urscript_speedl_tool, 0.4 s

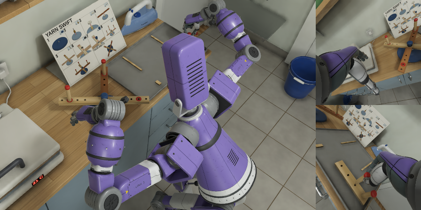R 273 1309 1476, 0 100 0, -96 0 27, 8, tips 15 31 124, 16 63 125, 6 45 63, -10 43 56. L -156 1129 741, 0 100 0, 87 0 -50, 96, tips 15 12 123, 21 -106 124, 4 -106 125, -13 -107 122. Base. Camera 1465, 6 80 60, 100 -8 0

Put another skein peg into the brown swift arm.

speedl(in_tool([0.189, 0.063, -0.089, -0.01, 0.00, -0.02]), a=5) # right
rq_move(255) # right
set_thumb([0.000, 0.000, 0.000]) # right
set_index([0.000, 0.000, 0.000]) # right
set_middle([0.000, 0.000, 0.000]) # right
set_ring([0.000, 0.000, 0.000]) # right
speedl(in_tool([0.000, 0.000, 0.000, 0.00, 0.00, 0.00]), a=5) # left
rq_move(0) # left
set_thumb([0.000, 0.000, 0.000]) # left
set_index([0.000, 0.000, 0.000]) # left
set_middle([0.000, 0.000, 0.000]) # left
set_ring([0.000, 0.000, 0.000]) # left
set_base([0.000, 0.000, 0.000])
